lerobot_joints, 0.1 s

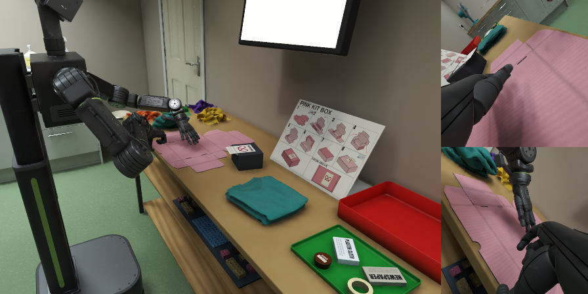R joints 27 46 -69 136 2 -68 60, 381 -63 830, 17 12 -98, 89 40 21, 34, tips 13 7 96, 13 72 95, 5 36 62, -9 34 56, -18 32 50. L joints 50 22 -60 64 91 -60 -65, 554 39 776, 0 -12 -99, -7 99 -12, 23, tips 46 -87 62, 22 -117 85, 3 -129 85, -15 -121 82, -33 -104 71. Torso joints 704. Base. Camera -6 -1306 1379, 45 80 -40, 87 -49 0
{"right_j1.pos": 27.5, "right_j2.pos": 46.4, "right_j3.pos": -68.9, "right_j4.pos": 136.0, "right_j5.pos": 2.2, "right_j6.pos": -68.1, "right_j7.pos": 59.5, "right_grip.pos": 43, "right_thumb_x.pos": 12.9, "right_thumb_y.pos": 7.0, "right_thumb_z.pos": 95.8, "right_index_x.pos": 12.9, "right_index_y.pos": 72.0, "right_index_z.pos": 95.3, "right_middle_x.pos": 4.9, "right_middle_y.pos": 36.1, "right_middle_z.pos": 62.5, "right_ring_x.pos": -8.6, "right_ring_y.pos": 33.9, "right_ring_z.pos": 55.6, "right_little_x.pos": -18.1, "right_little_y.pos": 32.3, "right_little_z.pos": 50.5, "left_j1.pos": 50.3, "left_j2.pos": 21.7, "left_j3.pos": -59.9, "left_j4.pos": 63.8, "left_j5.pos": 91.4, "left_j6.pos": -60.3, "left_j7.pos": -64.7, "left_grip.pos": 28, "left_thumb_x.pos": 46.5, "left_thumb_y.pos": -87.5, "left_thumb_z.pos": 62.4, "left_index_x.pos": 22.3, "left_index_y.pos": -117.4, "left_index_z.pos": 85.3, "left_middle_x.pos": 3.2, "left_middle_y.pos": -128.5, "left_middle_z.pos": 85.3, "left_ring_x.pos": -14.9, "left_ring_y.pos": -121.3, "left_ring_z.pos": 82.2, "left_little_x.pos": -33.4, "left_little_y.pos": -103.8, "left_little_z.pos": 71.2, "t1.pos": 704.1, "forward.pos": 0.0, "left.pos": 0.0, "turn_left.pos": 0.0}

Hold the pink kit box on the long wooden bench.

{"right_j1.pos": 27.5, "right_j2.pos": 46.4, "right_j3.pos": -69.0, "right_j4.pos": 136.0, "right_j5.pos": 2.2, "right_j6.pos": -68.2, "right_j7.pos": 59.5, "right_grip.pos": 34, "right_thumb_x.pos": 13.0, "right_thumb_y.pos": 8.0, "right_thumb_z.pos": 91.8, "right_index_x.pos": 12.9, "right_index_y.pos": 70.0, "right_index_z.pos": 91.3, "right_middle_x.pos": 4.9, "right_middle_y.pos": 37.1, "right_middle_z.pos": 62.5, "right_ring_x.pos": -7.6, "right_ring_y.pos": 33.9, "right_ring_z.pos": 55.6, "right_little_x.pos": -18.1, "right_little_y.pos": 33.3, "right_little_z.pos": 50.5, "left_j1.pos": 48.3, "left_j2.pos": 18.9, "left_j3.pos": -59.4, "left_j4.pos": 56.8, "left_j5.pos": 91.9, "left_j6.pos": -58.8, "left_j7.pos": -71.3, "left_grip.pos": 30, "left_thumb_x.pos": 46.8, "left_thumb_y.pos": -87.0, "left_thumb_z.pos": 63.0, "left_index_x.pos": 22.6, "left_index_y.pos": -119.7, "left_index_z.pos": 82.4, "left_middle_x.pos": 3.2, "left_middle_y.pos": -128.6, "left_middle_z.pos": 85.1, "left_ring_x.pos": -14.9, "left_ring_y.pos": -121.4, "left_ring_z.pos": 82.0, "left_little_x.pos": -33.7, "left_little_y.pos": -104.3, "left_little_z.pos": 69.8, "t1.pos": 704.1, "forward.pos": 0.0, "left.pos": -0.2, "turn_left.pos": 0.0}
